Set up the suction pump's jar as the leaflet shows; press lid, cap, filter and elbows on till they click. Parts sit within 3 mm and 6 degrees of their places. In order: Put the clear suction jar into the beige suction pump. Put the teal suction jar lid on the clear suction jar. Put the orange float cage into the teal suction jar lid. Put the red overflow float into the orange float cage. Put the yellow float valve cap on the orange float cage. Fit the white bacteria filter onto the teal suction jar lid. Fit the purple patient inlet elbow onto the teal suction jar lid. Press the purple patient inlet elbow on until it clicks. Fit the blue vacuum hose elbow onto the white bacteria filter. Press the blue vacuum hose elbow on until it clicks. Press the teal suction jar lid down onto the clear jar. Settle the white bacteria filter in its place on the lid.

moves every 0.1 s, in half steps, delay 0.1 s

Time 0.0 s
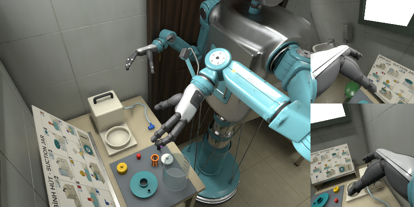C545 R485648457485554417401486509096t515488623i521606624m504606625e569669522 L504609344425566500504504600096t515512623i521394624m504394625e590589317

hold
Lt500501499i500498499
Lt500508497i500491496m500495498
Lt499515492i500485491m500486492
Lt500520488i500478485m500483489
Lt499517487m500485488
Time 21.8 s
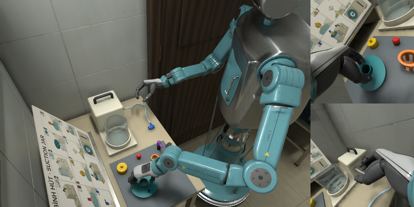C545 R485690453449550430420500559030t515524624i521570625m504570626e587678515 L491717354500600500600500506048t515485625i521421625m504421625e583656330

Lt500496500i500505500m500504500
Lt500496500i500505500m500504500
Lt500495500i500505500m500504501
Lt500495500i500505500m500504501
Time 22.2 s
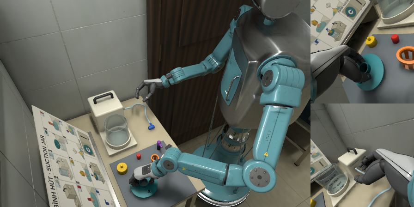C545 R485690453449550430420500559030t515524624i521570625m504570626e587678515 L491719354500600500600500506038t515480625i521428625m504426625e583657331

Lt500495500i500499500m500505500
Lt500499500i500499500m500506500
Lt500498500i500502500m500501500
Lt500490498i500508499m500503499
Lt501482495i499512497m500505497
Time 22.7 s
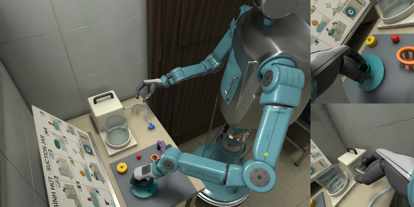C545 R485690453449550430420500559030t515524624i521570625m504570626e587678515 L491719354500600500600500506033t515478625i521429626m504431626e583657331

Lt501484496i499509498m500505498
Lt501483495i499510497m500506498
L500496500t501483496
L500478500
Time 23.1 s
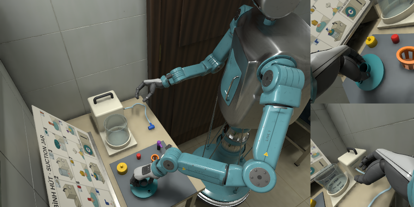C545 R485690453449550430420500559030t515524624i521570625m504570626e587678515 L491719354500600500600500506030t515476624i521431625m504431625e583657331

L498452500t501484496
L498424502500502500500
L494408510500504500500
L481410533500504500500t501481495i500512497
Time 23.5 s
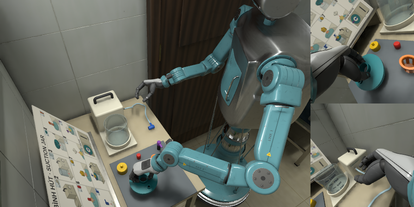C545 R485690453449550430420500559030t515524624i521570625m504570626e587678515 L491707355499600500600501505030t515476624i521431625m504431625e583653328

L466420555500504500500t502479494i500514497m501507498e448492514
L457432574500504498500t502477493i499515496m501508497
L453438582500506498500
L451442584500506500500
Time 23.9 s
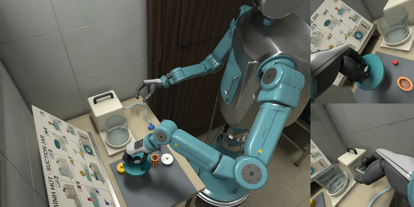C545 R485690453449550430420500560030t515524624i521570625m504570626e587678515 L484691367500600500600500502030t515476624i521431625m504431625e573651330

L451444584
L449454586500504502500
L445466592500506500500
L445482594500506500500
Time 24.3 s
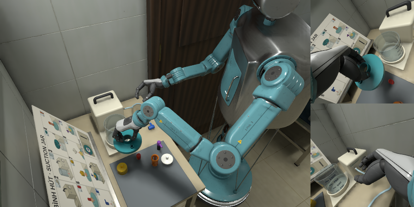C545 R485690453449550430420500559030t515524624i521570625m504570626e587678515 L473680386500600500600500498030t515476624i521431625m504431625e558652344

L443494596
L445500594502504502500
L449502590502504502500
L462510565500504502500
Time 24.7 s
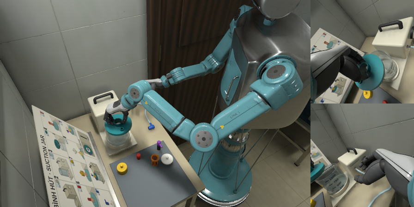C545 R485690453449550430420500560030t515524624i521570625m504570626e587678515 L461679406500600500600500495030t515476624i521431625m504431625e545649362

L477514539
L489512516
L494506506
L498502502
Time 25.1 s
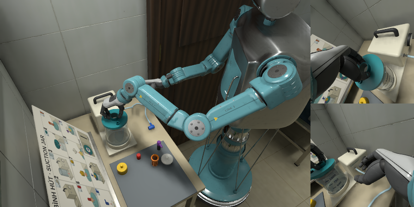C545 R485690453449550430420500559030t515524624i521570625m504570626e587678515 L457681414500600500600500494030t515476624i521431625m504431625e540647372

hold
hold
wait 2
L502510500502502500500
L502518498504504500500
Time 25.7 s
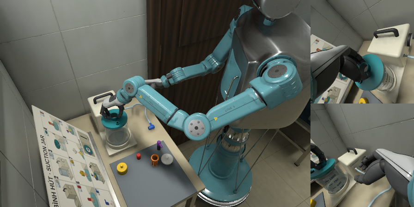C545 R485690453449550430420500559030t515524624i521570625m504570626e587678515 L456681414499600500600501494030t515476624i521431625m504431625e540648372

L502522498
L502520500
L500514500
hold
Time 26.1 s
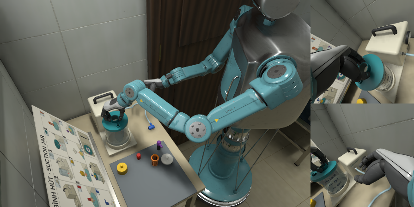C545 R485690453449550430420500559030t515524624i521570625m504570626e587678515 L457686414500600502600501492030t515476624i521431625m504431625e542649371

hold
hold
L500510500
L500518500
L502524500
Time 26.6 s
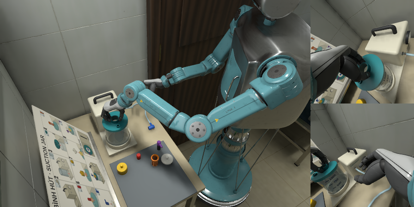C545 R485690453449550430420500559030t515524624i521570625m504570626e587678515 L457686414499600502600501492030t515476624i521431625m504431625e542649371

L502532500
L500536500
L502538498
hold
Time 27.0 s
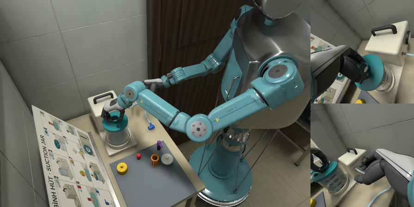C545 R485690453448550430420500559030t515524624i521570625m504570626e587678515 L457686414499600503600501492030t515476624i521431625m504431625e542649372

hold
L502528500
L502518500t502482496i500511498m500505499
L502510500t501494499i500504499m500502499
L502502500t500501500i500499500m500499500
